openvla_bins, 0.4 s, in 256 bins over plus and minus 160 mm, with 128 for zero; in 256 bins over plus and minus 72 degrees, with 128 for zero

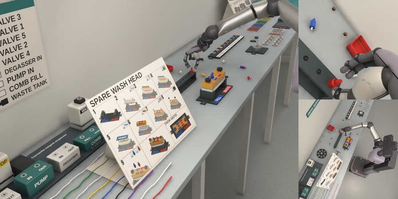R 213 -167 1694, 5 89 46, -86 -20 48, 26, tips 13 20 104, 20 58 105, 5 59 105, -8 34 55. Base. Camera 711, -5 -89 -45

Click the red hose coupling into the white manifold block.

128 134 132 128 128 128 82 128 128 128 128 128 128 128 128 128 128 128 128 128 128 128
